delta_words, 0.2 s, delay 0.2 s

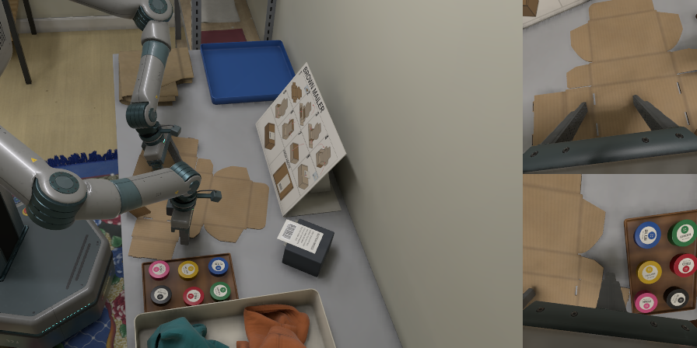R -105 1282 885, 0 100 -2, -8 -2 -100, 0. L -158 1294 1137, 35 94 -3, -8 0 -100, 108. Base. Camera 2092, 7 74 67, 100 -9 0

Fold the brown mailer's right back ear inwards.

R right 2 down 6 away 12 tipaway 1 L down 17 away 1 cw 1 open 1 B500500500
